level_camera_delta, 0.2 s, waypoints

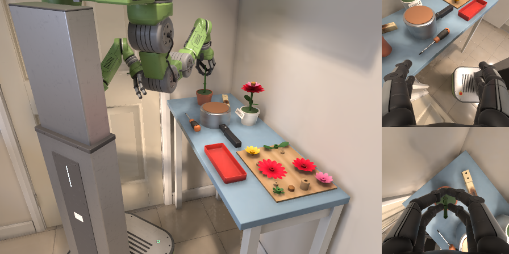R 90 461 1469, 13 94 31, 93 -1 -36, 0, tips 18 -4 146, 18 9 146, -18 11 147, -18 -11 147. L -180 494 1271, 59 73 -36, -50 -2 -86, 126, tips 18 74 147, 18 -74 147, -18 -74 147, -18 74 147. Base. Camera 644, 1 48 88, 100 -2 0

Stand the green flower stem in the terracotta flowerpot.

R500514500t500502499i500497499m500493497r500507497 L500500500500500500500 B500500500
